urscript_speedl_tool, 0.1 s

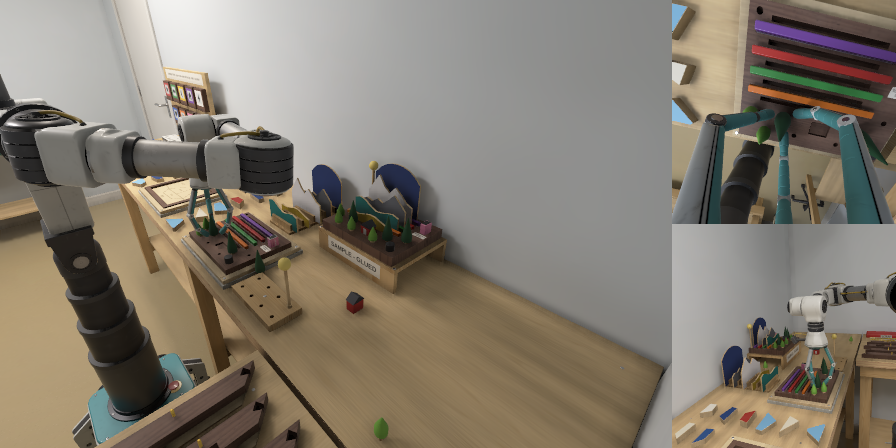R -371 495 877, -5 100 3, 38 5 -92, 33, tips 0 -23 199, 20 11 200, -20 11 199. Base. Camera 554, -1 48 88, 100 2 0

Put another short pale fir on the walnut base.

speedl(in_tool([0.005, 0.028, -0.205, 0.00, -0.01, 0.04]), a=5)
rq_move(206)
set_thumb([0.000, 0.000, 0.000])
set_index([0.000, 0.000, 0.000])
set_middle([0.000, 0.000, 0.000])
set_base([0.000, 0.000, 0.00])
